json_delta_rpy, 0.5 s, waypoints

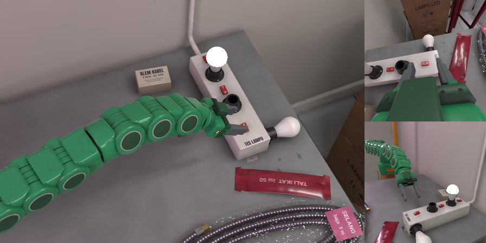R 1050 -48 892, 80 0 -59, -1 -100 0, 57. Camera 561 -726 2169, 23 48 -84, 92 -39 3

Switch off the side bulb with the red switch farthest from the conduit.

{"arm": {"position": {"x": -48.0, "y": -0.7, "z": 40.9}, "rotation": {"roll": 0.0, "pitch": 7.8, "yaw": 0.4}, "grip": 1.00}}
